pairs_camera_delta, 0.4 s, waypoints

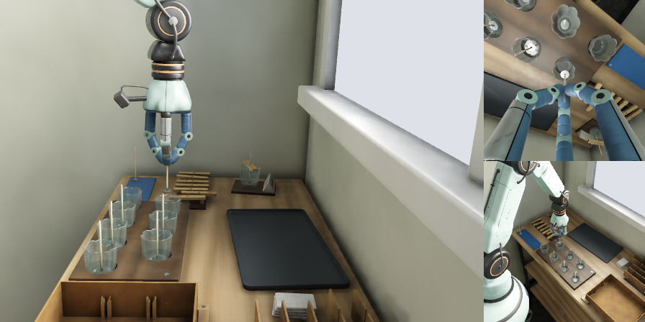R -142 -7 964, -4 96 26, -6 -26 96, 0, tips 0 -7 146, 7 4 146, -6 4 146. Base. Camera 390, 4 -96 -26

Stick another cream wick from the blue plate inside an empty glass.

position x=+0 y=+32 z=+7 rotation rx=+0.4 ry=-0.8 rz=-0.1 thumb thumb_x=+0 thumb_y=+4 thumb_z=-2 index index_x=-5 index_y=-2 index_z=-3 middle middle_x=+4 middle_y=-2 middle_z=-3 | base forward=-1 left=+0 turn_left=+0.0
